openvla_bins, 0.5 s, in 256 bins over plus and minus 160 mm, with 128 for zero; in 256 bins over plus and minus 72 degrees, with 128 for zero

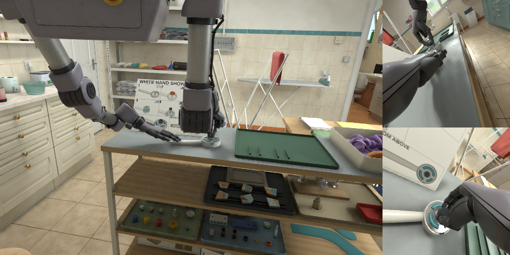R 94 28 1139, -5 94 33, 39 -29 88, 22, tips 16 28 124, 22 65 126, 5 65 125, -12 43 56, -28 40 51. L -155 99 1123, 18 95 27, -98 20 -5, 30, tips 55 -104 74, 30 -143 97, 5 -154 101, -20 -144 98, -44 -119 90. Base. Camera 459, 3 -94 -33

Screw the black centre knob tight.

129 129 129 125 223 161 17 128 129 128 128 128 128 128 128 128 128 128 128 128 128 128 128 128 128 128 128 128 38 128 128 128 128 128 128 127 128 129 128 128 128 128 127 126 128 128 128
